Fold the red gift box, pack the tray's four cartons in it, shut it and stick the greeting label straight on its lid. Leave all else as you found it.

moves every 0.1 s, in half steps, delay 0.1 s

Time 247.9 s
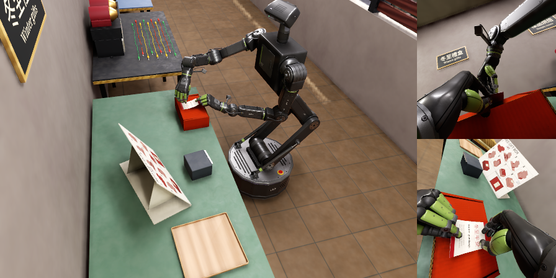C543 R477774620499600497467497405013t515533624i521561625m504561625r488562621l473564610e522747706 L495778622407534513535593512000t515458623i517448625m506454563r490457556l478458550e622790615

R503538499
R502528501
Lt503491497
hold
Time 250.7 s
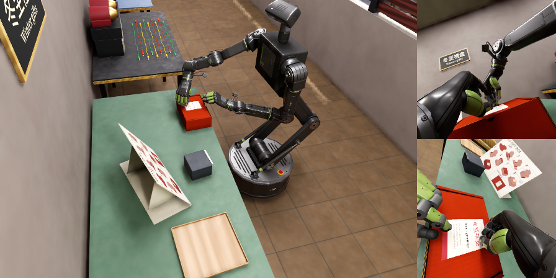C543 R477777619498600495468495405002t519540622i520557623m504558624r488562621l473564610e522749706 L505774623407534513535593512005t518467624i515437626m507456575r490460566l479461560e631790612

Rt497498501i500502501
hold
hold
L496502500
Rt497497501i501503501 L496504500
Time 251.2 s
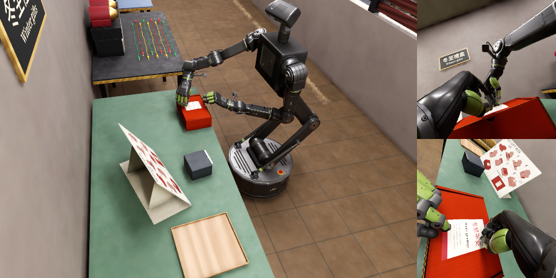C543 R477777619498600495468495405002t518541622i520556623m504557624r488562621l473564610e523749706 L505774623407534513536593512007t515469625i515437626m507456575r490460566l479461560e631790612

Rt497496501m500502501 L496502500
hold
Ri500503502
Rt497498501
R504514505t497499500i500502501 L507494488
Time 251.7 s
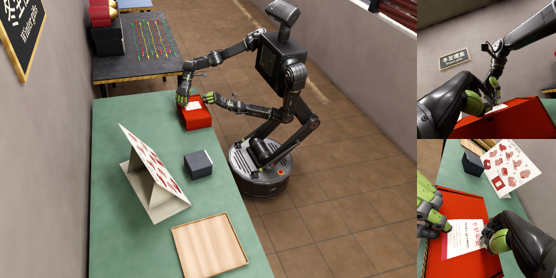C543 R477777619498600495468495405002t518540622i521556623m504557623r488562621l473564610e523749706 L504774623407534513536593512007t515469625i515437626m507456575r490460566l479461560e630790612

R513492501504496497500t498499501 L525476459
R530476501t499498501i500503501 L540460433
R547476506t499493502i500503501m500502501 L549452425i500499500
R549494514 L554452425
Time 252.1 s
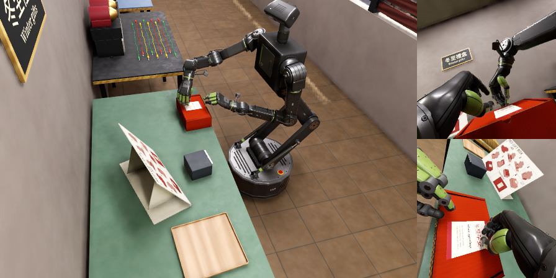C543 R483774620500600496470496405007t516537623i521559625m504560625r488562621l473564610e523749708 L511767611407534513536593512007t515469625i515437626m507456575r490460566l479461560e637790603

R531516510 L553452427
R510522503 L542460438
R500516500500500500500 L521478466
R499500502
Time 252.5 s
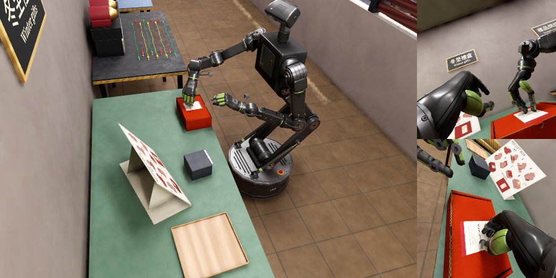C543 R487777621499600496470496405013t515532624i521560625m504561625r488562621l473564610e524751711 L519759599407534513536593512008t515469625i515436626m507456575r490460566l479461560e643788592

R499488502
R507478504
R530480508
R541498514
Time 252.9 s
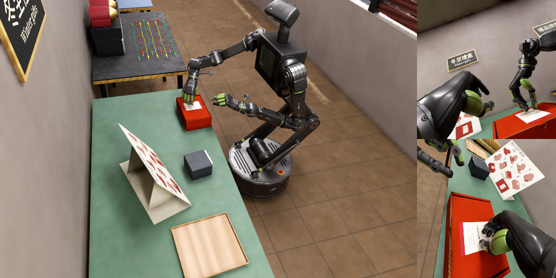C543 R489774622499600496470496405013t515533624i521560625m504561625r488562621l473564610e524751712 L519759599407534513536593512008t515469625i515436626m507456575r490460566l479461560e644788592

R529518510
R510524503
hold
R500500500
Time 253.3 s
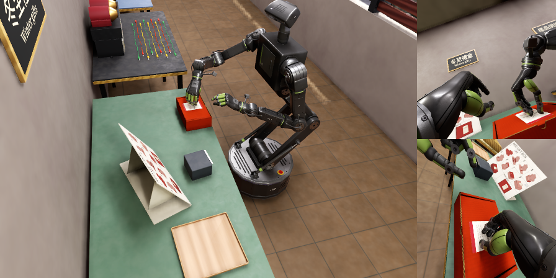C543 R492777623499600496470496405014t515532624i521560625m504561625r488562621l473564610e526753714 L519759599407534513536593512008t515469625i515436626m507456575r490460566l479461560e644788592

R500488500
R508478502
R526480508e498494515
R533498511
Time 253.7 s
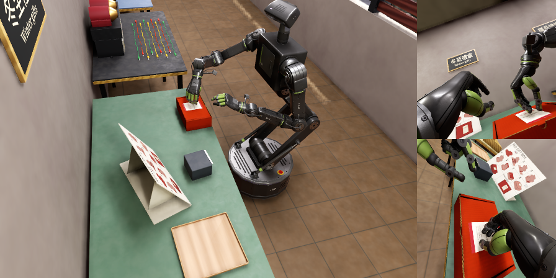C543 R494774624499600496470496405013t515532624i521560625m504561625r488562621l473564610e525752715 L519759599407534513536593512008t515469625i515436626m507456575r490460566l479461560e644788592

R523518508
R508524502
R502514501
hold
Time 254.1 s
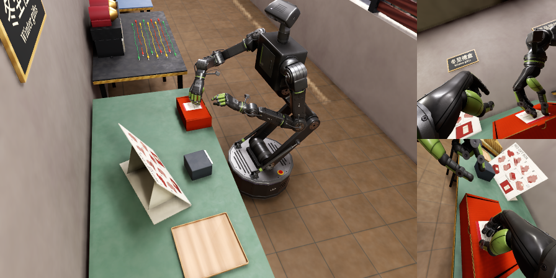C543 R497777625499600496470496405013t515532624i521560625m504561625r488562621l473564610e526754717 L519759599407534513535593512008t515469625i515436626m507456575r490460566l479461560e644788592

Rt500501500
R500506500
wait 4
L503498499
hold
hold
hold
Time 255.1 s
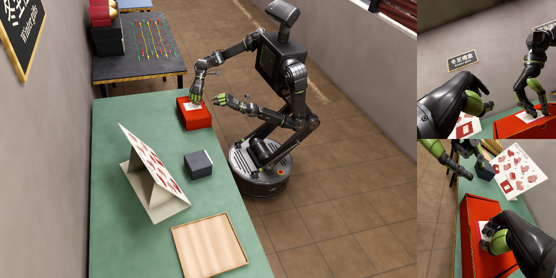C543 R497777625499600496470496405013t515532624i521560625m504561625r488562621l473564610e526754717 L520759599407534513535593512008t515469625i515436626m507456575r490460566l479461560e644788592

R500466504t500492500i500509500m499510500r500508501l500508500 Lt500506500i500494500
R499428513t500490500m499512500
R495416536t500493500m500507500r500506500
R494434563
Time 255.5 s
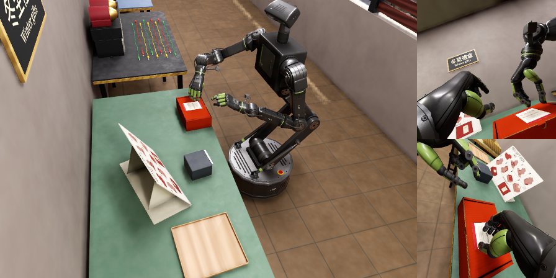C543 R497768627499600496470496405030t515525624i521568625m503570625r488569622l473571610e525751717 L519759599407534513536593512015t515474625i515431626m507456575r490460566l479461560e644788592

R492450583m500499500
R491458589m500499500
R493462590
R494462588
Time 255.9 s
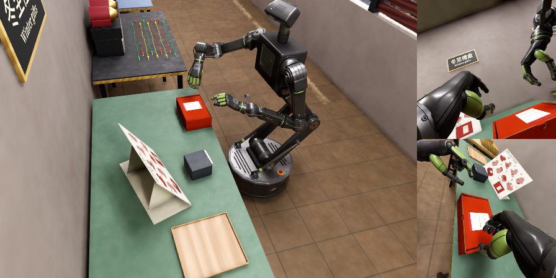C543 R495757647499600496470496405031t515524624i521569625m504570625r488570621l473571610e525745733 L520759599407534513536593512017t515475625i515431626m507456575r490460566l479461560e644788591

R492462587
R492464583
R496478553
hold
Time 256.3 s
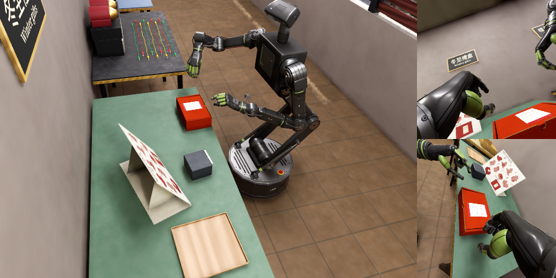C543 R493751663499600496470496405031t515524624i521569625m504570625r488570621l473571610e529741745 L520759599407534513536593512017t515475625i515431626m507456575r490460566l479461560e644788591

R501498498500500500500
R502498497
hold
hold
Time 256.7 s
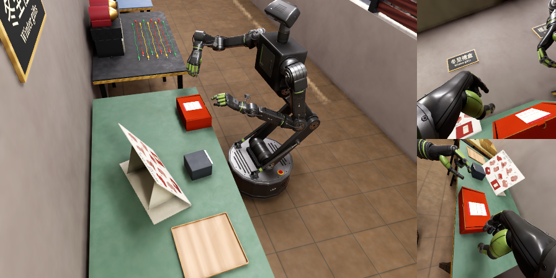C543 R493751663499600496470496405031t515524624i521569625m504570625r488570621l473571610e529741745 L519759599407534513536593512017t515475625i515431626m507456575r490460566l479461560e644788592

hold
hold
hold
L503498499
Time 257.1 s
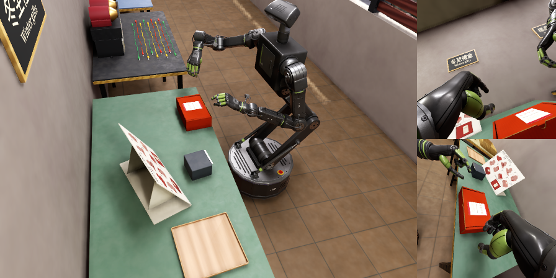C543 R493751663499600496470496405031t515524624i521569625m504570625r488570621l473571610e529741745 L520759599407534513536593512017t515475625i515431626m507456575r490460566l479461560e644788592

hold
hold
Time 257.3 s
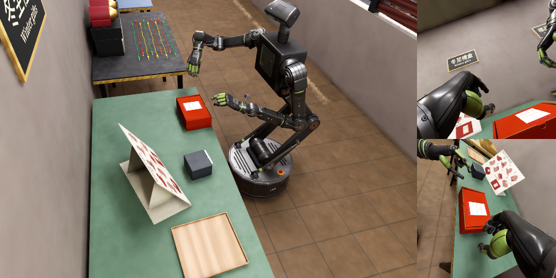C543 R493751663499600496470496405031t515524624i521569625m504570625r488570621l473571610e529741745 L520759599407534513536593512017t515475625i515431626m507456575r490460566l479461560e644788592

hold
hold
hold
hold
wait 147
done
